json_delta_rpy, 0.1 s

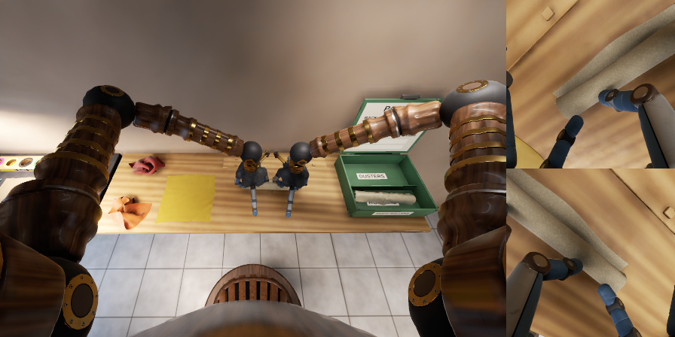R 556 -169 51, 8 0 -100, -11 -99 -1, 39, tips 0 -29 178, 146 0 158, 0 30 179, -146 0 157. L 562 6 52, 9 0 -100, 11 -99 1, 39, tips 0 29 179, 143 0 160, 0 -30 178, -145 0 159. Base. Head 0 56. Camera 107 -1 873, 56 0 -83, 0 -100 0

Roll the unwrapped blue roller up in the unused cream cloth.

{"right": {"position": {"x": 5.2, "y": -0.1, "z": 0.2}, "grip": 0.21}, "left": {"position": {"x": 5.0, "y": 0.0, "z": 0.4}, "grip": 0.22}}
